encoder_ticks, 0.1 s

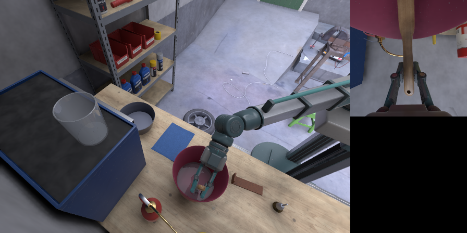R joints -52 92 174 174 45 -51 120, 539 831 1080, -3 85 -52, -100 -8 -6, 20. Torso joints 678. Base. Camera 561 993 1628, 28 -54 -80, -85 -52 5
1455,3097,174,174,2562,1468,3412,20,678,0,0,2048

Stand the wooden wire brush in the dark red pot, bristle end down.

1452,3087,175,175,2572,1479,3404,0,678,0,0,2048
